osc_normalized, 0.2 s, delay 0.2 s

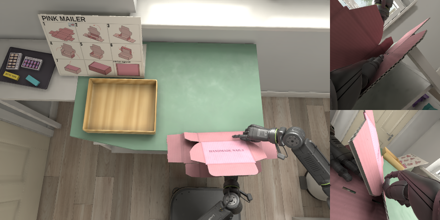R 461 -94 810, 6 27 -96, 23 93 28, 0, tips 26 65 80, 24 92 102, 5 34 54, -8 32 50, -19 31 46. L 356 -47 733, 47 -8 -88, -88 5 -47, 25, tips 46 -87 63, 22 -121 80, 5 -129 86, -14 -122 82, -34 -103 71. Base. Camera 282 252 1829, 28 1 -96, 2 -100 0

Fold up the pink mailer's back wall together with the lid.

[0.024, -0.007, 0.014, 0.114, -0.021, -0.003, 1.00, 0.006, 0.001, 0.000, 0.000, 0.000, 0.000, 0.000, 0.000, 0.000, 0.000, 0.000, 0.000, 0.000, 0.000, 0.000, 0.000, 0.000, 0.000, 0.000, 0.000, 0.000, 0.44, 0.000, 0.000, 0.000, 0.000, 0.000, 0.000, 0.000, 0.000, 0.000, -0.005, -0.011, -0.007, 0.005, 0.006, 0.002, 0.000, 0.000, 0.000]
